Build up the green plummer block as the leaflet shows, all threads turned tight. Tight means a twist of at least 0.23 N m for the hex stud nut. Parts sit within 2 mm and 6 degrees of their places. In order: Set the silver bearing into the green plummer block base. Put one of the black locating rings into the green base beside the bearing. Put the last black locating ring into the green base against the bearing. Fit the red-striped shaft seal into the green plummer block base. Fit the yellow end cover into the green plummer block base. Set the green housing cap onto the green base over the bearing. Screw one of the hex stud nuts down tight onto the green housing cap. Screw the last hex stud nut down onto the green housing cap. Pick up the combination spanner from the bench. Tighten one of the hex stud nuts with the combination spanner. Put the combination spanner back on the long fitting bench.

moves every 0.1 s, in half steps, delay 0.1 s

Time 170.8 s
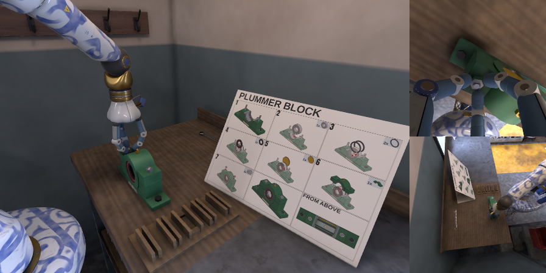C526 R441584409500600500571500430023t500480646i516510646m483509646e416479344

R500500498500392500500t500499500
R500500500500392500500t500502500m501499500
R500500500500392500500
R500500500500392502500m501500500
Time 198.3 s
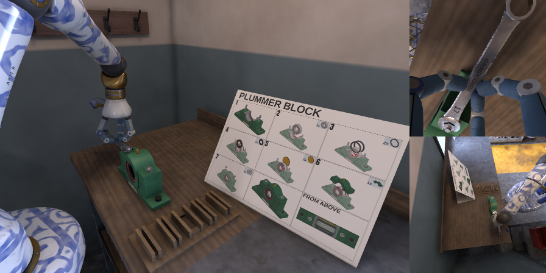C526 R428588426494600496577507563010t500477633i507504633m494504633e426487357

R513498507500514498500
R511498506500512498500
R509498506502508500500
hold
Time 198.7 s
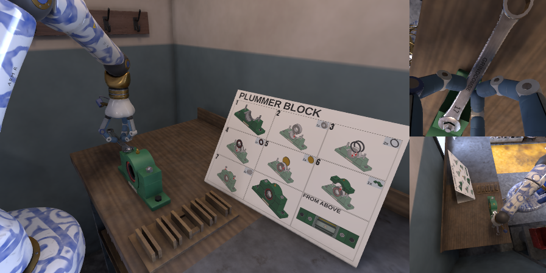C526 R430588427494600496583507555010t500476634i507503632m494503633e426488358

hold
hold
R498498500500490498500
R493498496500482500500
R493500496500486500500
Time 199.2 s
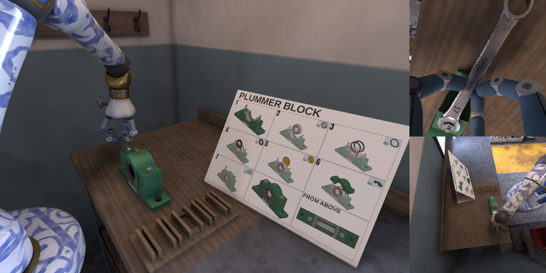C526 R430588427494600496582507557010t500476634i506504632m494504633e426488358

R494500499
R493498503500498500500
R491498506
R488498510
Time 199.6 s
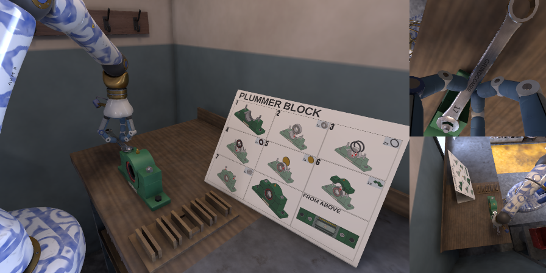C526 R428588427494600496578507562010t500477633i506504632m493504633e426487358

R486494509
R491482506
R498468502
R501454496
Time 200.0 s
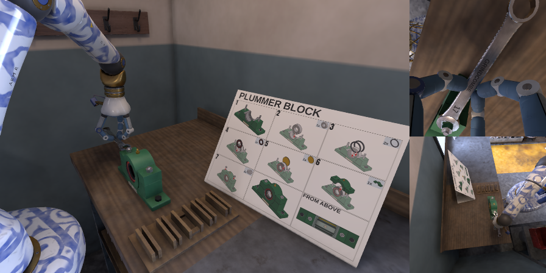C526 R426586429494600496578507562010t500477633i506505632m493504633e425488358

R506450489500496500500
R518456471500474500500
R528468451500452502500
R535482436500440502500
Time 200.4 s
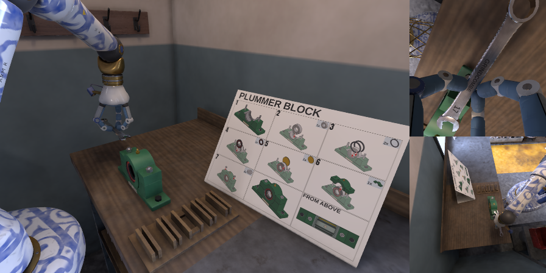C526 R428577426495600496573507568010t500477633i506505632m493504633e423484353

R536490432500432500500
R536496434500430500500
R536498434498432500500
R538500432498432500500
